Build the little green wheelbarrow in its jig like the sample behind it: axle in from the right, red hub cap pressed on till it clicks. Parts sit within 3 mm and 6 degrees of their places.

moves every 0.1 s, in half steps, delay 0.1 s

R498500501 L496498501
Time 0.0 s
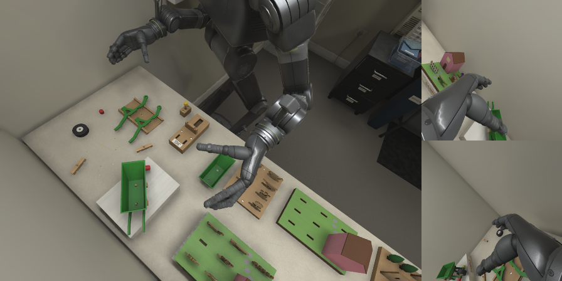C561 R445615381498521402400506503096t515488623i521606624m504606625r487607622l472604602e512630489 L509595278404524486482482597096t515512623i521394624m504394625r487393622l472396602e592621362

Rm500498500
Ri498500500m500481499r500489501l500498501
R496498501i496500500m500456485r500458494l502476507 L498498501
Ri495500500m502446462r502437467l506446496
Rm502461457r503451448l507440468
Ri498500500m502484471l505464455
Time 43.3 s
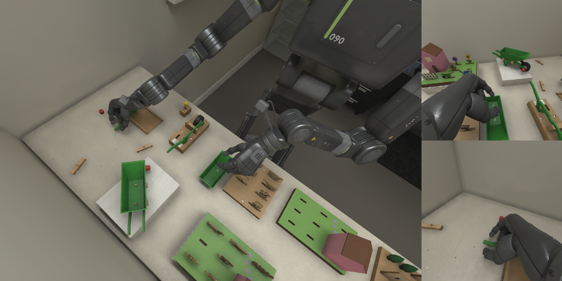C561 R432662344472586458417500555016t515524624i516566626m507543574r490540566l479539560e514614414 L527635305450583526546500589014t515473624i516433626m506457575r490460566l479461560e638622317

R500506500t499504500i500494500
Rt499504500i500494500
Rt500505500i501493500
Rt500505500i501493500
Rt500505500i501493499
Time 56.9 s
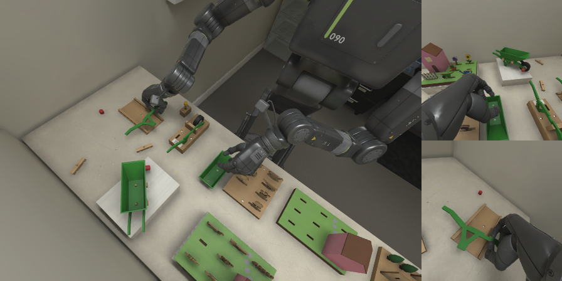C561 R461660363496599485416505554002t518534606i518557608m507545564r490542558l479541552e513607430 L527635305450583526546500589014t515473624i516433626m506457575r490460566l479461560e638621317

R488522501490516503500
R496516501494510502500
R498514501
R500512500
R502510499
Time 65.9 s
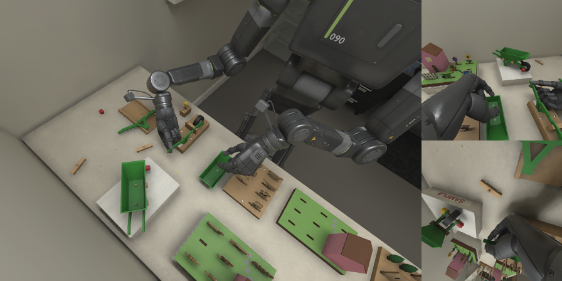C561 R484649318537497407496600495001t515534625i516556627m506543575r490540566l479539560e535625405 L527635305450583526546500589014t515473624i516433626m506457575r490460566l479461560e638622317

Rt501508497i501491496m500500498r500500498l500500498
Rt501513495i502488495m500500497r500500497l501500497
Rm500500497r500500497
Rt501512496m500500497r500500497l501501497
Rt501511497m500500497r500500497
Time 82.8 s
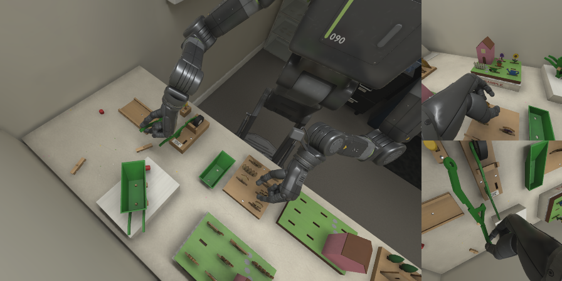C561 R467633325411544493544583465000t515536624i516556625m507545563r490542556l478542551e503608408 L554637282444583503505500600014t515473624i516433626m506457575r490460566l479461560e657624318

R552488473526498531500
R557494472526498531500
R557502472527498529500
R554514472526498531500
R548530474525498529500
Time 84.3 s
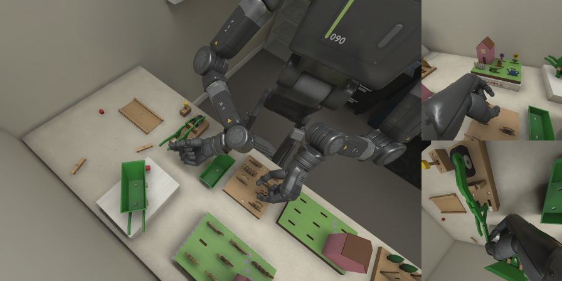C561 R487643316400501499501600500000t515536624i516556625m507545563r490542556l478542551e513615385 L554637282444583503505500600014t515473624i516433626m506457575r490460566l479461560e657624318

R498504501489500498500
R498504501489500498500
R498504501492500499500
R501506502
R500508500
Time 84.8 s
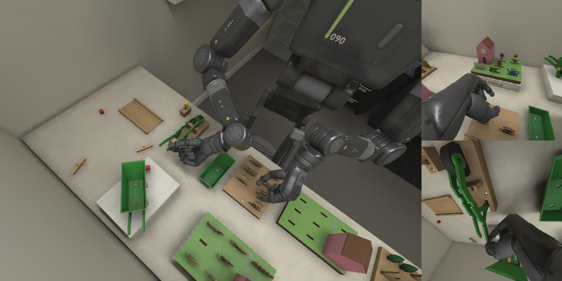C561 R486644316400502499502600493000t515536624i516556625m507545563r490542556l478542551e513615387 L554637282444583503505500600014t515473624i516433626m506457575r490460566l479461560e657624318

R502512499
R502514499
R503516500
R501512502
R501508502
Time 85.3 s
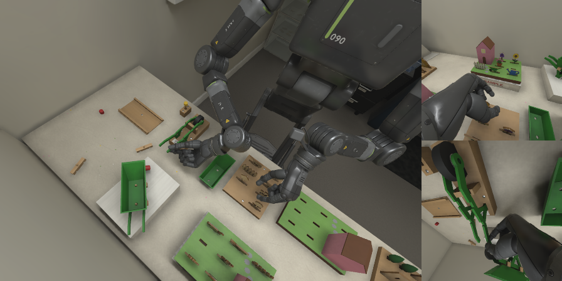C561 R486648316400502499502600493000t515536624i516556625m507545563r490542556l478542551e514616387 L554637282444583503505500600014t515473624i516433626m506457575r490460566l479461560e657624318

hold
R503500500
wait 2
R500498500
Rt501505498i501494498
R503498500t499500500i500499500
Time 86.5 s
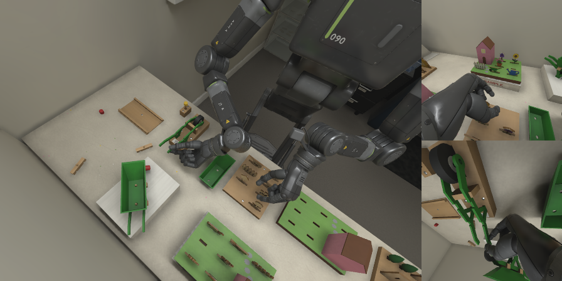C561 R487649316400502499502600493004t515533624i516559626m507545563r490542556l478542551e515616387 L554637282444583503505500600014t515473624i516433626m506457575r490460566l479461560e657624318

Rt500496500m500498504r500499504l501497503
Rm500499507r500498507l500498505
Rt500501500i500501500m500500506
R507496500t500495500i500505500r500499504l501500503 L497498502
R514494499t500489500i500510500m499501503l501500502 L492498506500502500500
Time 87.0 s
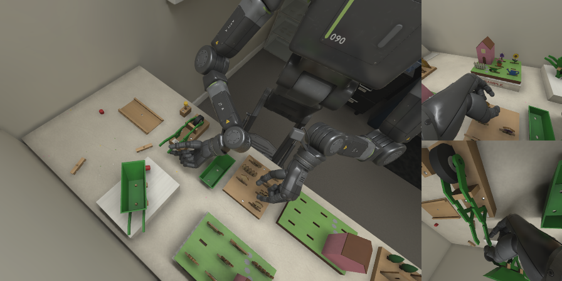C561 R487649316400502499502600493011t515528624i515566626m507543571r490540564l478539557e515616387 L554637282444583503505500600014t515473624i516433626m506457575r490460566l479461560e656624318

R523486500494500499500t500484500i500515500m499500502r500500502 L486500511500508500500
R528474501488500497500t500483500i500517500m500500502l500500502 L482500513500516500500
R528460501478502494500t500483500i500517500 L482498513500524500500
R523454500471502492500t500483500i500517500 L484498512500532500500
R517450500466504488500t500485500i500514500 L484498509500536500500
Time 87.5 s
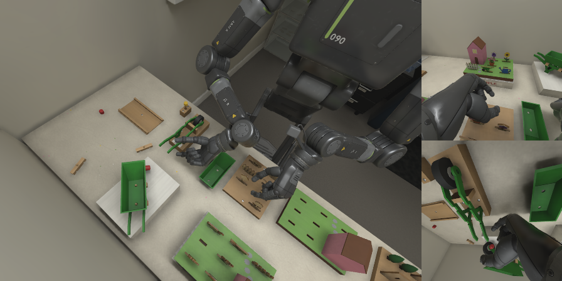C561 R493642316400506499506598480051t515502625i515593626m506543574r490540566l479539559e515617390 L550637286445583511521500598014t515473624i516433626m506457575r490460566l479461560e656622315

R512450499465504487500 L486498508500538500500
R508452501464506485500 L486498508500538500500
R507452502464506485500 L486498508500538500500e511474449
R507450502465508484500 L486498508500538500500e507472447
R504450502465508484500 L486498508500538500500e503470450
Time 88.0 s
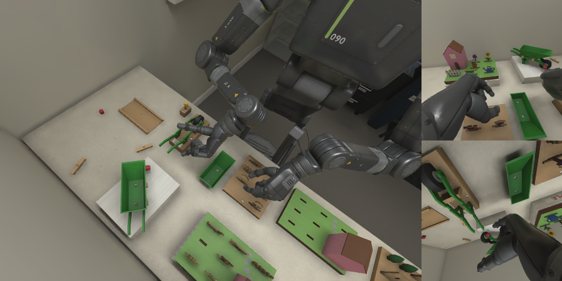C561 R495630317402519500517585450063t515493625i515599626m506543574r490540566l479539559e514617395 L546637289452583528551500586014t515473624i516433626m506457575r490460566l479461560e659617303

R501452502466510481500 L485498506501538502500e498472454
R500452503467510480500 L484498509501536502500e493470458
R497452502469510479500 L484498509500534500500
R494452505469512479500 L483496510500530500500
R488456507470514477500e509506506 L484498509500524500500
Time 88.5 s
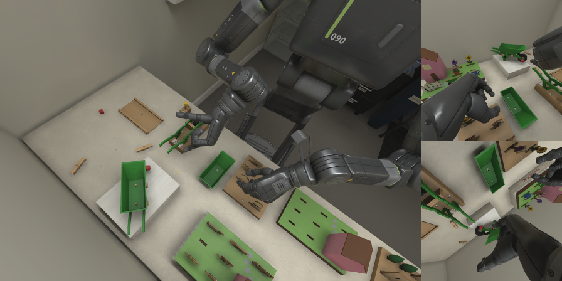C561 R495619317407537501525563426063t515493625i515599626m506543574r490540566l479539559e515617398 L542637291463583541575500566014t515473624i516433626m506457575r490460566l479461560e656610293

R483456508472514476500 L487498510500516500500
R476462508472516476500
R472468509473518475500
R466482511476518475500
R463492511476520475500
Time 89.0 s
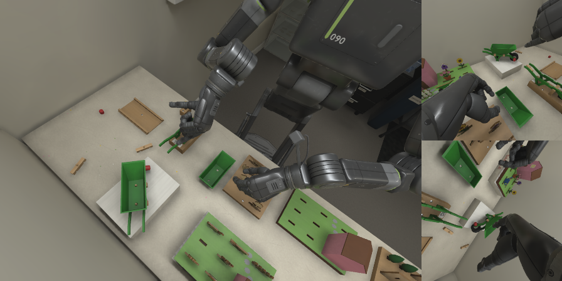C561 R489612319418557502524538411063t515493625i515599626m506543574r490540566l479539559e516618400 L540637293466583544579500561014t515473624i516433626m506457575r490460566l479461560e655608291

R460506510479522476500
R462514509479522476500
R463522508481524474500
R465524507482526476500
R466528505483526475500
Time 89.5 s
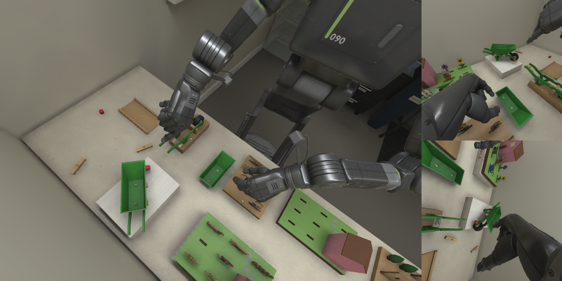C561 R479617321434575505511517402063t515493625i515599626m506543574r490540566l479539559e521620401 L540637293466583544579500561014t515473624i516433626m506457575r490460566l479461560e655608291

R469530506485528476500
R471532505486530478500e530514483
R472532503487532480500
R474532502488532481500
R475534504490532483500
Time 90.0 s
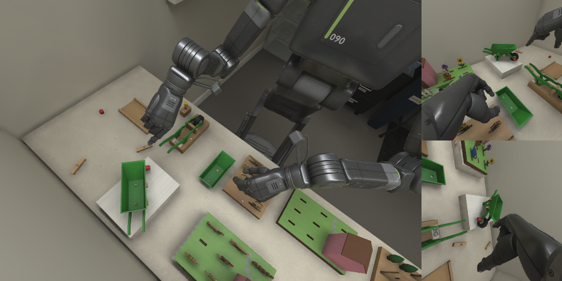C561 R472626323452587511487505401063t515493625i515599626m506543574r490540566l479539559e527623398 L540637293466583544579500561014t515473624i516433626m506457575r490460566l479461560e655608291

R477536503490534483500
R477536503491536484500
R477536503492536486500
R478536501493536488500e504500489
R478538501494538489500e500498493
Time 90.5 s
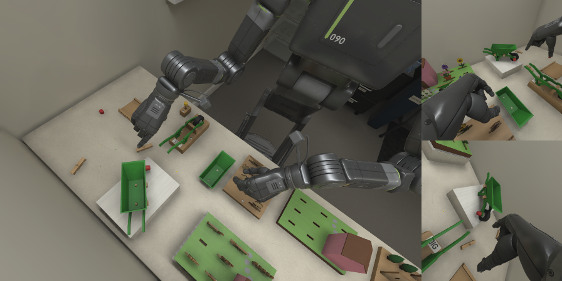C561 R467636323469594516458501409063t515493625i515599626m506543574r490540566l479539559e532624392 L540637292466583544579500561014t515473624i516433626m506457575r490460566l479461560e655608291

R480540503496540491500e500500493
R481542502495540494500e499500496
R484540502496538495500e496498498 L501498502
R481542502496540498500e492496499
R483544500496540498500e502500489
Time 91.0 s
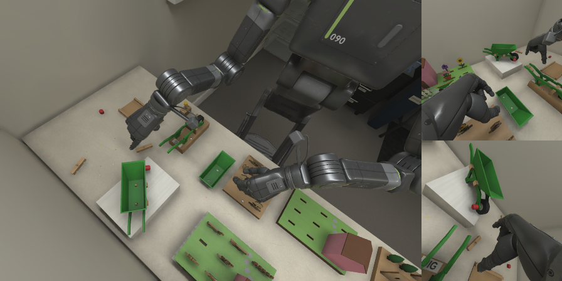C561 R462647324482596521430502429063t515493625i515599626m506543574r490540566l479539559e531624391 L540637293466583544579500561014t515473624i516433626m506457575r490460566l479461560e655608291

R486544501496536501500e503500488
R488540501496532501500e498500491
R491532502498524501500e495498496
R494522502498516501500e498500494
R498510501500508503500e502500496
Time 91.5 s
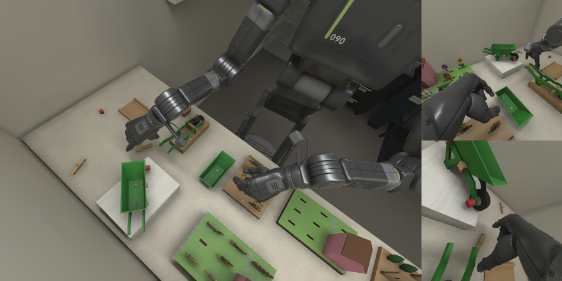C561 R459656324487597522414500448063t515493625i515599626m506543574r490540566l479539559e531623389 L540637293466583544579500561014t515473624i516433626m506457575r490460566l479461560e655608291

hold
hold
hold
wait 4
R501506502t500504500i500498500
R501518502499500498500t500510500i500492500
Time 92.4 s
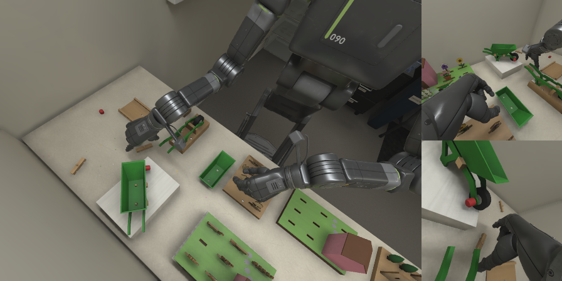C561 R458657324486596522414499450061t515494625i515598626m506543574r490540566l479539559e531624389 L540637293466583544579500561014t515473624i516433626m506457575r490460566l479461560e654608291

R502526503t500501501i500501500
R502526503t500504501i500498500m500500498r500500498l500501499
R502522503t500500499i500501499m500500501r500500501l500500501
R501518502t500505499i500495499m500500501r500500501l500500501
Rt500496499i500507498
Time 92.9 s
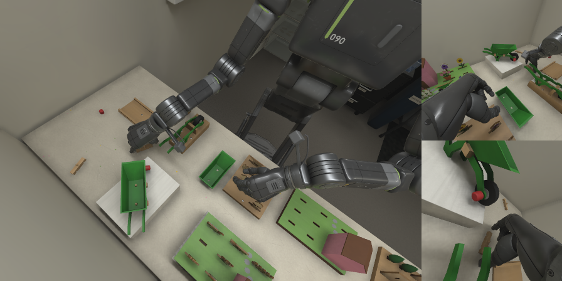C561 R459664325487597522414500450052t515501625i515591628m506543574r490540566l479539560e532624390 L540637293466583544579500561014t515473624i516433626m506457575r490460566l479461560e654608291

Rt500502500i500500499m500500498r500500499l500500499
Rt500502500i500502499m499500500r499500500l501500500
Rt500502499i500498499
Rt500502499i500499499m500500501r500500501
Rt500499500i500501500
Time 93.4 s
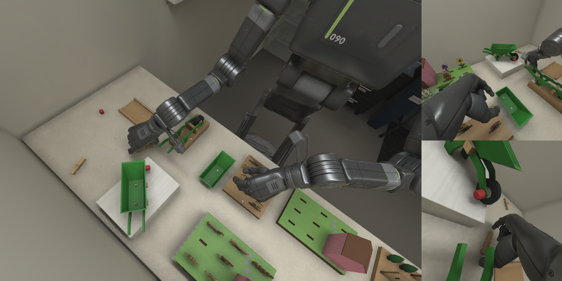C561 R459664325487597522414500450050t515503624i515593625m506543574r490540566l479539560e532624390 L540637293466583544579500561014t515473624i516433626m506457575r490460566l479461560e654608291

R501500502t500506501i500494501m501500499r500500499l500500499
R501502502t500504500i500496500m500501500r500501500l499500500
R503504500t500509500i500491500m500500501l499500500
Rt500509499i500491499m500500501l501500500
Rt500509500i500490500l501500500
Rt500502500i500498500m500500499r500500499
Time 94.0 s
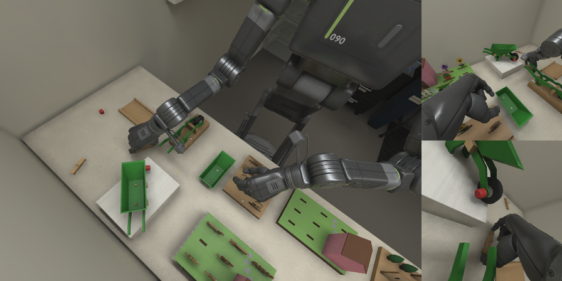C561 R459665325487597522414500450037t515511624i515583625m506544575r490541566l479539560e532624390 L540637293466583544579500561014t515473624i516433626m506457575r490460566l479461560e654608291

Rt500506500i500494500m500500497r500500497l500500498
Rt501510499i501491499
R501492502m500500497r500500497l501500497
R501482502500498500500t501512499i501488499m500500497r500500497
R504468502500492500500m500500497r500500497l501501497
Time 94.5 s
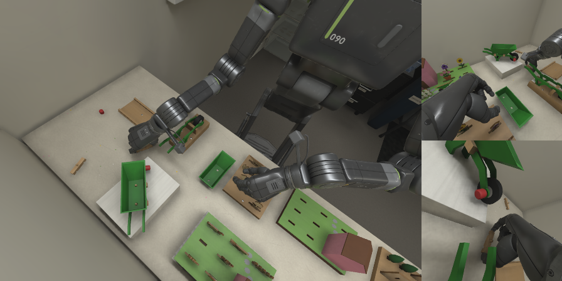C561 R459664325487597522414500449036t515512624i515583625m506544570r490541562l479539556e532624390 L540637293466583544579500561014t515473624i516433626m506457575r490460566l479461560e654608291

R507456502500484500500t500512499m500500497r500500497
R511450504500474500500m500500497r500500497l500500498
R515448506500466500500i501488499m500500497l500500498
R517452510500460500500m500500497r500501497l500500498
R520456510500458500500
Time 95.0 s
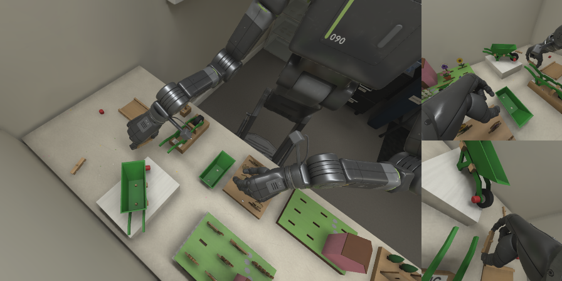C561 R461653326482597518428500431036t515512624i515582625m506544565r490541558l479540553e528623398 L540637293466583544579500561014t515473624i516433626m506457575r490460566l479461560e654608291

R524460512500458500500t501512499m500501498l500501499
R526464511500458500500
R527466512500458500500m500501498r499501499l500501499
R527468512500458500500
R530472513499458498500
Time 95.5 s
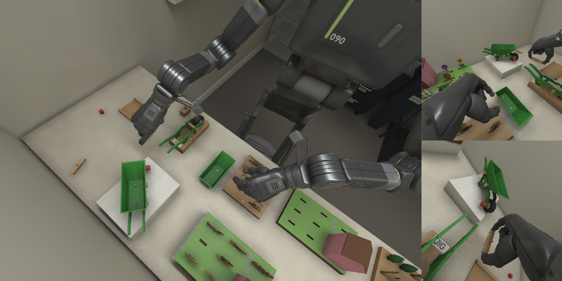C561 R467644328476596511458500409037t515512624i515582625m506545563r490542556l478541551e522619411 L540637293466583544579500561014t515473624i516433626m506457575r490460566l479461560e654608291

R530474513499458498500
R531478514500460500500
R531480514500460500500
R534482515502460499500
R534484515500458500500
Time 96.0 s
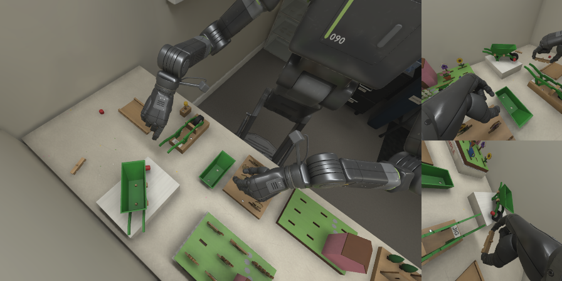C561 R474639332474597502492500400037t515512624i515582625m506545562r490542556l478541551e516613422 L540637293466583544579500561014t515473624i516433626m506457575r490460566l479461560e655608291

R534486515500458500500
R534490515499458498500
R536490515499458498500e486476528
R536492515500460500500e491480524
R538496517500458500500
